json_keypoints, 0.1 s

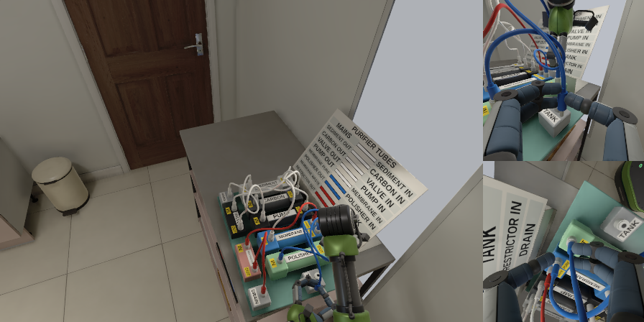R 705 -108 979, 13 -5 -99, -89 44 -14, 23, tips 0 -20 130, 12 20 131, -12 20 131. L 551 -71 977, 95 -30 -1, -30 -95 -4, 4, tips 0 10 125, 12 -10 130, -12 -12 131. Base. Camera 195 76 1757, 70 16 -70, 23 -97 1
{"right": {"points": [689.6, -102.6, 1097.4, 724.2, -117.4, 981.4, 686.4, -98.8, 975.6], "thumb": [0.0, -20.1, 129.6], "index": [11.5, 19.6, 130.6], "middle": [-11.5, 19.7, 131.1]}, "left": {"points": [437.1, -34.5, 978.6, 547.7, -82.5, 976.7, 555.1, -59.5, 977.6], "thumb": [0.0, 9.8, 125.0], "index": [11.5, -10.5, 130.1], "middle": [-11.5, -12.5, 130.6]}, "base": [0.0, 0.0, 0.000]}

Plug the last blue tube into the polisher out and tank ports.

{"right": {"points": [687.6, -105.5, 1098.5, 721.8, -120.3, 982.5, 684.4, -101.8, 976.8], "thumb": [0.0, -20.2, 129.8], "index": [11.5, 18.9, 130.7], "middle": [-11.5, 19.8, 130.8]}, "left": {"points": [437.0, -34.6, 978.3, 548.3, -80.6, 976.5, 554.4, -61.6, 977.2], "thumb": [0.0, -8.3, 111.5], "index": [11.5, 8.2, 118.2], "middle": [-11.5, 6.5, 118.6]}, "base": [0.1, 0.1, 0.000]}
